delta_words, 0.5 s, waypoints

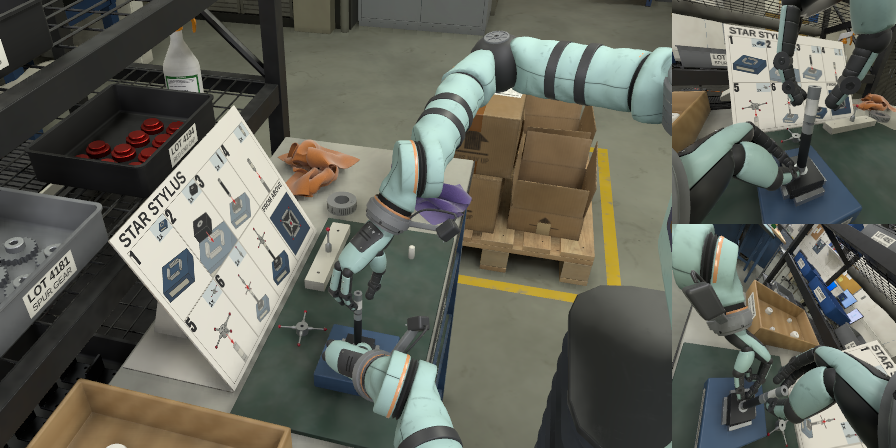R 24 629 681, 1 100 2, -87 2 -49, 18, tips 13 24 104, 20 54 105, 6 54 105. L 16 721 665, 20 67 72, 96 0 -27, 0, tips 15 -32 104, 14 -46 105, 5 -37 61. Base. Camera 1649, -1 59 81, 100 2 0

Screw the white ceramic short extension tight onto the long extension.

R left 4 up 1 away 1 tipnear 1 ccw 62 tipright 1 close 1t500499500i500500500m500500500 L down 3 tipaway 0t498501500i500499501m500500499 B500500500
